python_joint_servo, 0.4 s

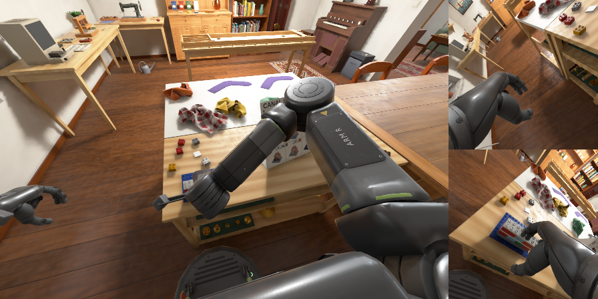R joints 97 13 -112 131 -132 91 -56, 331 -3 97, -1 0 -100, 100 0 -1, 70, tips 15 4 124, 24 89 125, 6 89 125, -10 41 66, -22 39 60. L joints 65 103 -77 124 71 -40 26, 360 431 131, 0 0 -100, -100 9 0, 42, tips 15 -18 124, 24 -75 125, 7 -75 126, -10 -41 66, -21 -39 60. Torso joints 278. Base. Head -13 46. Camera 94 -16 586, 64 -16 -75, -23 -97 1
right.servo_j([1.696, 0.229, -1.956, 2.281, -2.309, 1.586, -0.982])
right.gripper.move(0.070)
right.move_thumb(0.015, 0.004, 0.124)
right.move_index(0.024, 0.089, 0.125)
right.move_middle(0.006, 0.089, 0.125)
right.move_ring(-0.010, 0.041, 0.066)
right.move_little(-0.022, 0.039, 0.060)
left.servo_j([1.141, 1.791, -1.344, 2.165, 1.244, -0.706, 0.452])
left.gripper.move(0.042)
left.move_thumb(0.015, -0.018, 0.124)
left.move_index(0.024, -0.075, 0.125)
left.move_middle(0.007, -0.075, 0.126)
left.move_ring(-0.010, -0.041, 0.066)
left.move_little(-0.021, -0.039, 0.060)
torso.move(0.278)
base.move(0.000, 0.000, 0.000)
head.move(-0.234, 0.803)

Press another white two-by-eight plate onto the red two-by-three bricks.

right.servo_j([1.668, 0.233, -1.970, 2.244, -2.306, 1.545, -1.006])
right.move_index(0.024, 0.090, 0.125)
right.move_middle(0.006, 0.089, 0.126)
right.move_little(-0.021, 0.039, 0.060)
left.servo_j([1.141, 1.788, -1.344, 2.161, 1.246, -0.707, 0.450])
left.move_little(-0.021, -0.039, 0.059)
